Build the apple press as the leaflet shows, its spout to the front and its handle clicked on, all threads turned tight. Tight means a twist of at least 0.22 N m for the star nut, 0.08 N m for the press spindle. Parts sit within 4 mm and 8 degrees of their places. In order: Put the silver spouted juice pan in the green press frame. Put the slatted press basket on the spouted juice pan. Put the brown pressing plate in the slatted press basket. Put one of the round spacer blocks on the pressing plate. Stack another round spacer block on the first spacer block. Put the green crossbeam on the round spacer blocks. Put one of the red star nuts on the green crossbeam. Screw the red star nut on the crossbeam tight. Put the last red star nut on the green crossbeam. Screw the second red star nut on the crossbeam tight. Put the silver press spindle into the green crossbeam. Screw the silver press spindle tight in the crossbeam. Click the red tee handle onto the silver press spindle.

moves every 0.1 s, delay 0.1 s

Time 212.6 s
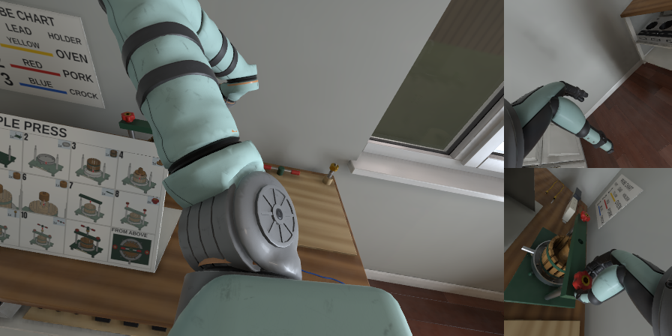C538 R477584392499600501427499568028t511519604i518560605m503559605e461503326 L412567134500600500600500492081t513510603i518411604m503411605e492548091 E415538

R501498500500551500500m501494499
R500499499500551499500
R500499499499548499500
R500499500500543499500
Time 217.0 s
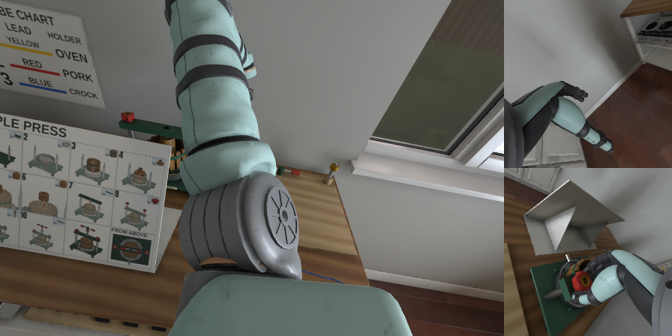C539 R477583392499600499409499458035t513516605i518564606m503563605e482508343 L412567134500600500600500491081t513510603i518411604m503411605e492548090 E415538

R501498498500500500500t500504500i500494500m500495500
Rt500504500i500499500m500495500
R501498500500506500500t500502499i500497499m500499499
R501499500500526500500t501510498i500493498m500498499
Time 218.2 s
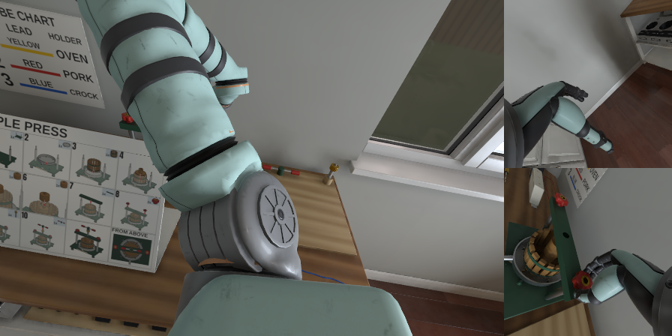C538 R477584392499600501449499586028t512519604i518560605m503559605e462500324 L412568134500600500600500492081t513510603i518411604m503411605e492548091 E415538

R501498499500549500500
R500499500500544499500e479508477
R500498501500539499500
R500497501501537500500
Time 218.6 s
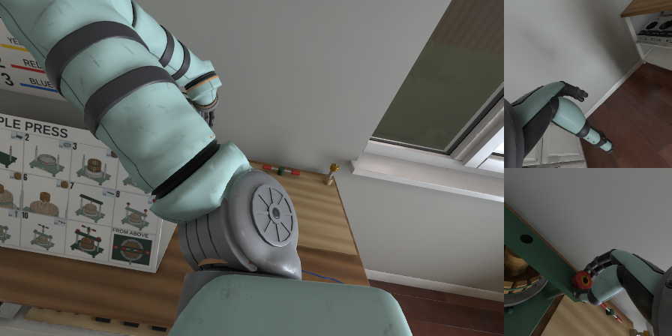C538 R477584392500600500526500597028t513519604i518560605m503559605e448506310 L412568134500600500600500491081t513510603i518411604m503411605e492548091 E415538

R500498501501539500500e457567486
R500498501500542499500
R500499501499546499500
R501499501499549499500
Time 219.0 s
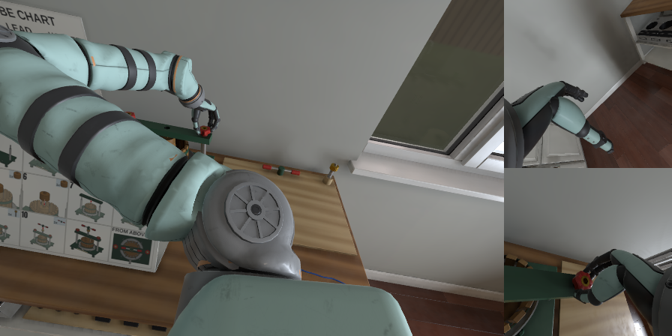C538 R477584392500600501579500561028t511519604i518560605m503559605e435531308 L412567134500600500600500491081t513510603i518411604m503411605e493548091 E415538

R501498501499551499500
R501498501500550499500t503517496i500489497m501495498
R501498501500534499500t501506499i500496499m500498499
R501498501499515500500t500499500i500501500m500501500e508494512
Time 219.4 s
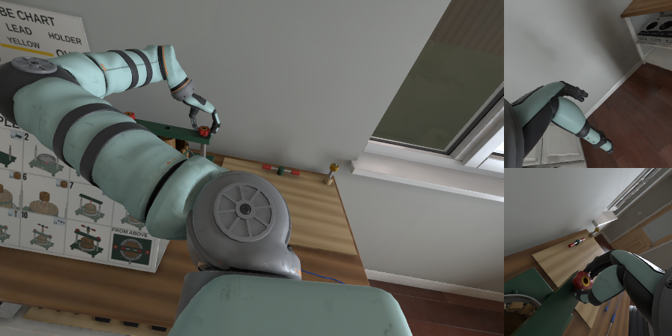C538 R477584392501600501600499499029t511518604i518560605m503560605e438537318 L412567134500600500600500491081t513510603i518411604m503411605e492548090 E415538

Rm500501500
Rt501498500i500502500m500502500
Rt501498500i500502500m500502500
Rt501495500i500505500m500505500
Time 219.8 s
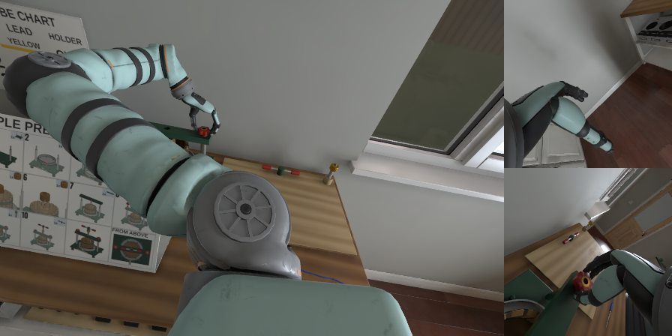C538 R477584392501600501600499495034t511516604i518563605m503562605e439535320 L412568134500600500600500491081t513510603i518411604m503411605e492548091 E415538

Rt501495500i500505500m500505500
Rt501496500i500503500
hold
hold
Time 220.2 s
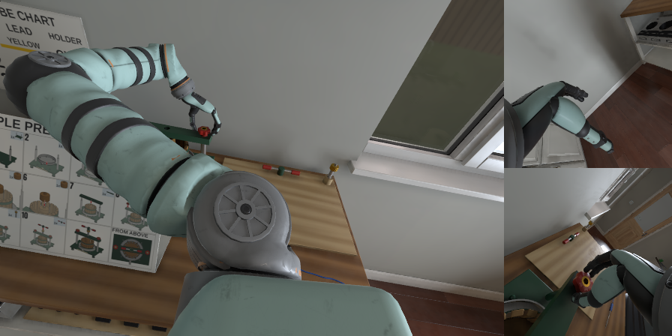C538 R477584392501600500600499495043t512511604i518567605m503567605e439535320 L412568134500600500600500491081t513510603i518411604m503411605e492548091 E415538

R501499499500478500500t501500500
R501499499500456500500
R501498499500449500500e488492468
R501497499500448500500
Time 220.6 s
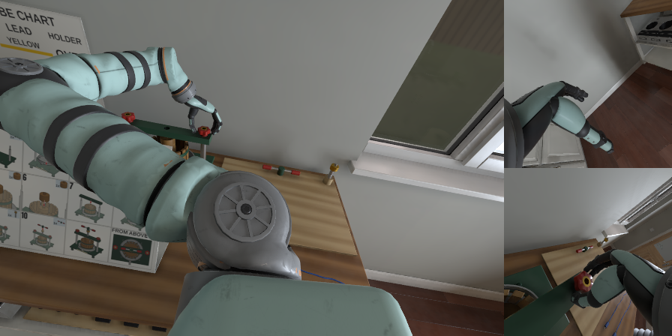C538 R477584392500600500589500546043t513511604i518567605m503567605e435534310 L412568134500600500600500492081t513510603i518411604m503411605e492548091 E415538

R502498499501451500500
R503499500501454500500e518449497
R503499501501456500500
R503499500500458500500e527459512
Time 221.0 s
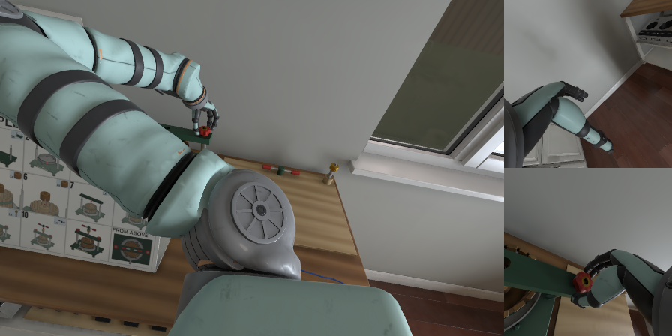C538 R477584392500600501536499593043t513511604i518567605m503567605e442513309 L412568134500600500600500491081t513510603i518411604m503411605e492548091 E415538

R502499499500457500500
R501499501501453500500
R501499501501450500500
R501499501500448501500
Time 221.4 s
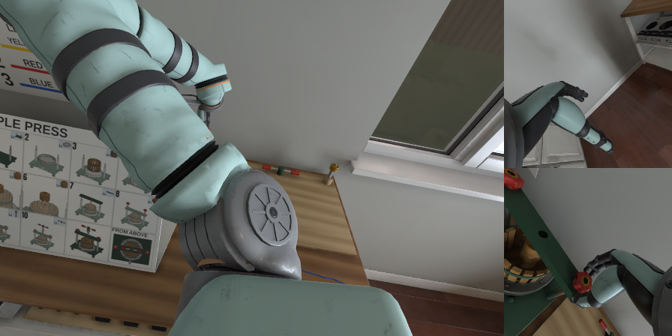C538 R477584392500600501476499597043t513511604i518567605m503567605e450506315 L412568134500600500600500491081t513510603i518411604m503411605e492548091 E415538

R502499501499448501500
R502499501499448501500
R501499500500448501500
R501499499500448501500
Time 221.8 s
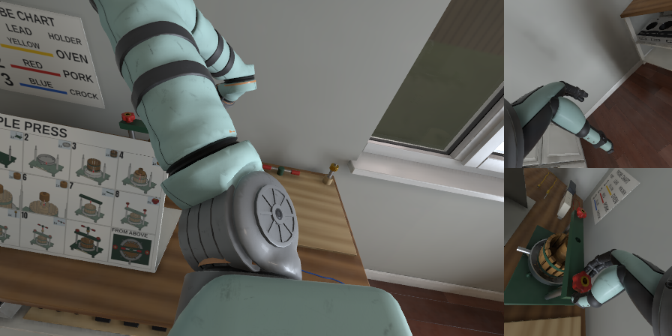C538 R476584392500600501414499550043t513511604i518567605m503567605e464503329 L412567134500600500600500491081t513510603i518411604m503411605e492548091 E415538

R501499499499448500500
R501499500499448500500
R502499500499454500500t500504500i500496500m500496500
R502499499499473500500t500505500i500495500m500495500
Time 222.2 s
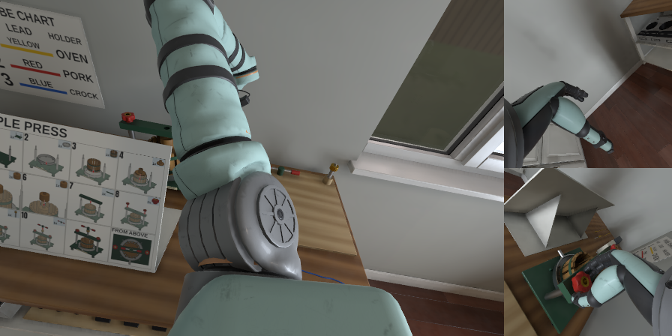C538 R476584392499600499406499466042t513512604i518566605m503567605e478509342 L412567134500600500600500491081t513510603i518411604m503411605e492548090 E415538

R502498499500490500500i500495500
Rt500504500i500495500m500495500
Rt500504500i499500500m500495500
Ri500501500m500495500
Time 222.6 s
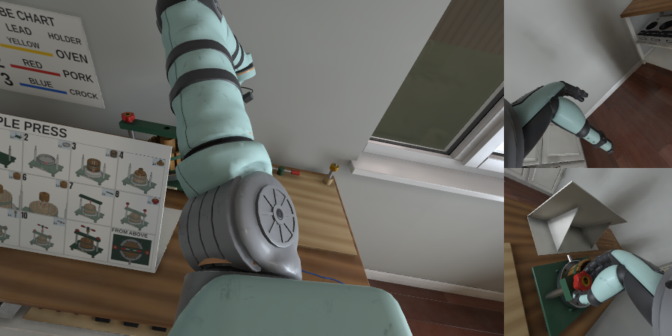C538 R477584392499600499409499458032t513517604i518562605m503561605e479510343 L412567134500600500600500491081t513510603i518411604m503411605e492548091 E415538

R501499500500507501500t500501500i500498500m500499500
R501499500500527501500t501508499i500493499m501497499e494490491
R501499500500544500500t501514497i500489498m501495498
R501498499500550500500t501515496i499489497
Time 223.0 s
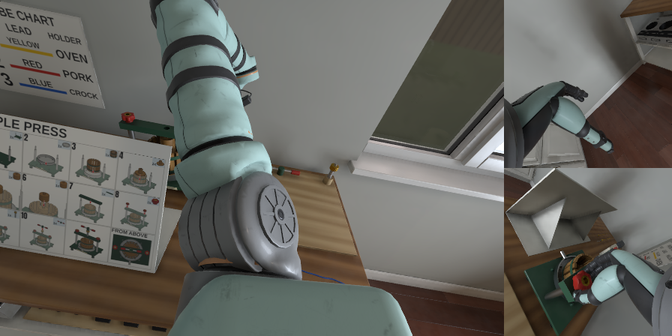C539 R476584392499600500400499494029t512518604i518561605m504560605e475506339 L412567134500600500600500491081t513510603i518411604m503411605e492548090 E415538

R501498499500551500500t502516496i499488497m500495498
R501498499500552500500t503518495i499487497m500494498
R501498499500552500500
R501498500500551499500t504518495e465501467
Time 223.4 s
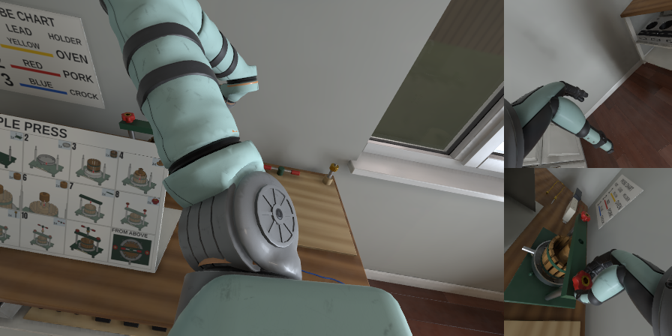C538 R477584392498600500427499568028t512519604i518560605m504559605e462503328 L412568134500600500600500492081t513510603i518411604m503411605e492548091 E415538

R500498500500551499500
R500498499500551500500
R500498499500550500500
R500498500500546499500
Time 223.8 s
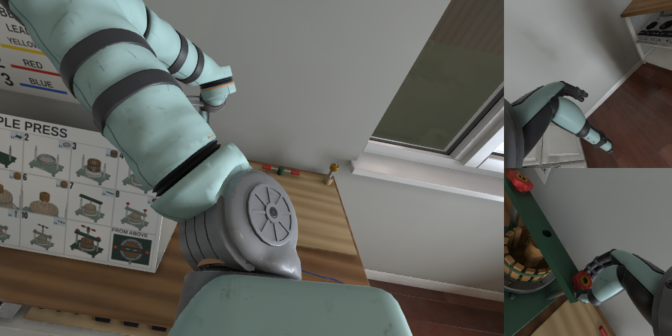C538 R477584392499600500487500599028t513519604i518561605m504559605e451506317 L412568134500600500600500492081t513510603i518411604m503411605e492548091 E415538

R500498500500542499500
R499498501500541500500
R499498501500542499500
R500498501500544499500
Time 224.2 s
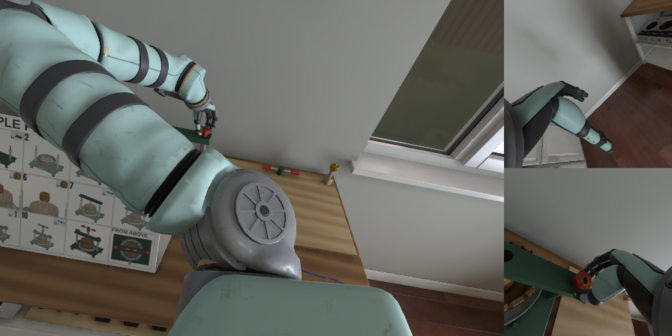C538 R477584392499600501558500582028t512519604i518560605m504559605e437523307 L412568134500600500600500492081t513510603i518411604m503411605e492548091 E415538

R500499501500548499500
R500499501499551499500
R500498501499552499500e510512531
R501498501499545499500t503511498i500492498m500497499
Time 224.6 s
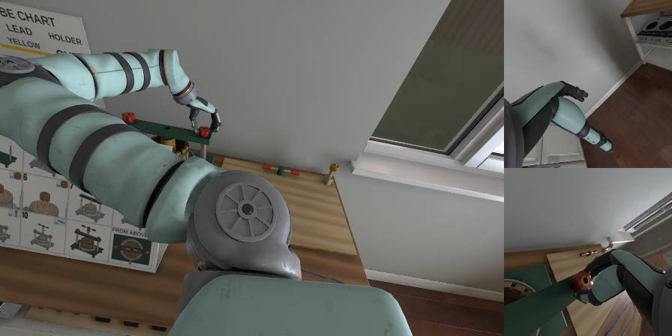C538 R477584392500600501598500519028t512519604i518561605m504559605e436536315 L412568134500600500600500491081t513510603i518411604m503411605e492548091 E415538

R501498501500526499500t500502500i500499500m500499500
R501498501500509499500t500499500i500501500m500501500
R501498500499502500500t501499500i500502500m500501500
Rt501498500i500502500m500502500
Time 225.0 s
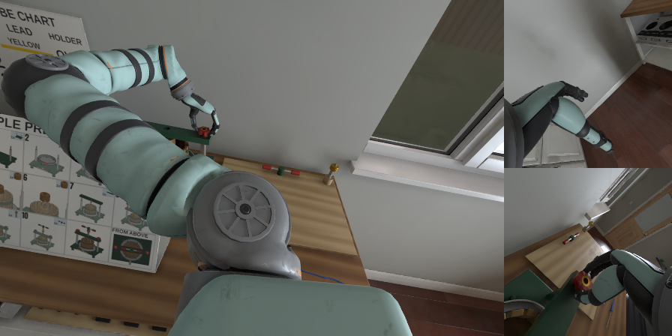C538 R477584392501600501600499495032t511517604i518562606m503561605e439536320 L412568134500600500600500491081t513510603i518411604m503411605e492548091 E415538

Rt501498500i500502500m500502500
Rt501494500i500505500m500506500
Rt501495500
Ri500503500
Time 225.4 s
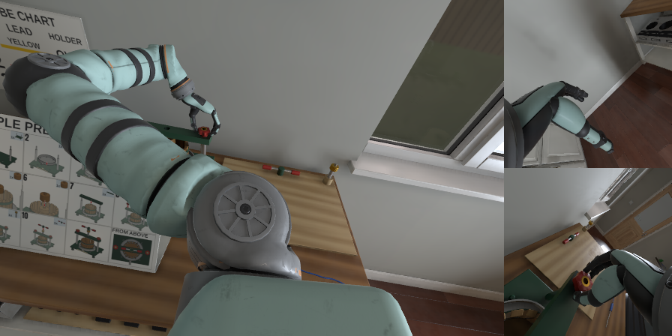C538 R477584392501600500600499495040t512513604i518566605m503565605e439536320 L412568134500600500600500491081t513510603i518411604m503411605e492548091 E415538

hold
R501499500500492500500
R501499500500472500500t501500500e490500481
R501499500500456500500
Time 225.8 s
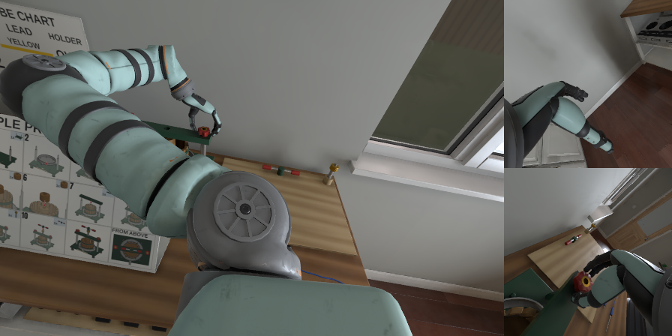C539 R477584392501600500599499514043t512511604i518567605m503567605e437536315 L412567134500600500600500491081t513510603i518411604m503411605e492548090 E415538

R501498499500451500500
R501497499500450500500
R502498499501451500500e510455487
R503499500501453500500e528433500
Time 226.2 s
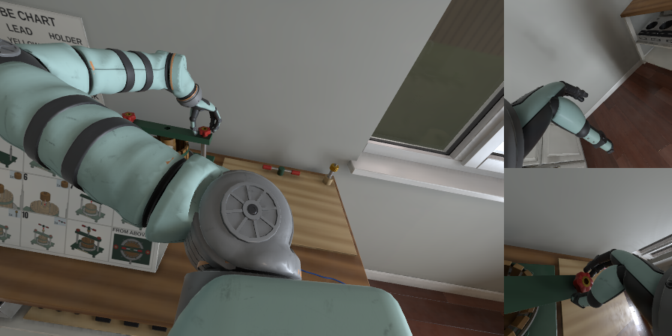C538 R477584393500600501562499579043t513512604i518567605m503567605e437524307 L412568134500600500600500492081t513510603i518411604m503411605e493548091 E415538

R503499500500457500500e538435510
R503500500500460500500e530462514
R501500500500458500500
R500499501500453500500
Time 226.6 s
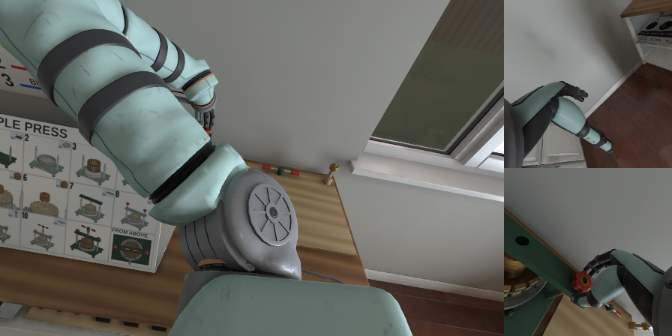C538 R477584392500600500501500600043t513512604i518567605m503567605e450505313 L412568134500600500600500491081t513510603i518411604m503411605e492548091 E415538

R501499501501450500500
R501499501501450501500
R501499501500449501500
R502499500499449501500
